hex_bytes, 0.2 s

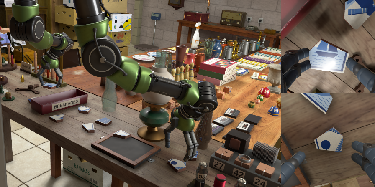R 178 532 911, 0 100 0, 64 0 -76, 80, tips 0 -49 146, 12 48 147, -12 48 147. L -424 530 1481, 0 100 0, -100 0 -2, 58, tips 0 38 145, 12 -39 146, -12 -36 147. Base. Camera 1380, 3 34 94, 100 -9 0

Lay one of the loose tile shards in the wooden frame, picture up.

8008008008008008005CB8008008008008008008008008009AE6B96BF8397BC5F6A80800800800800800800800800800800800800
